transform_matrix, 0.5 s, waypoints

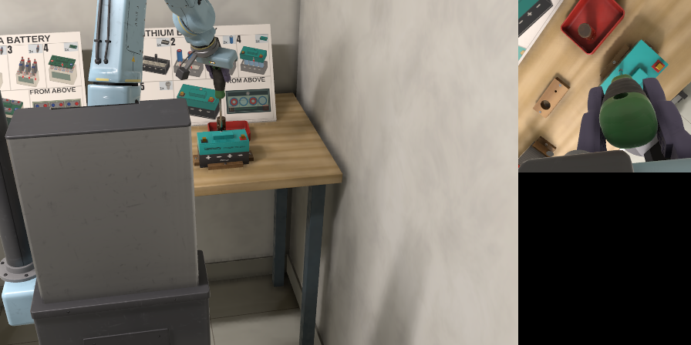R 491 -246 240, 34 -27 -90, -63 -78 0, 32. Camera -1031 -73 835, 85 -16 -50, -18 -98 1
matrix: 0.703 -0.626 0.339 0.491 -0.563 -0.780 -0.273 -0.246 0.435 0.001 -0.900 0.240; gripper: 0.032

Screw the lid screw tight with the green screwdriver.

matrix: 0.253 -0.958 0.133 0.498 -0.871 -0.285 -0.401 -0.251 0.422 -0.014 -0.906 0.239; gripper: 0.018
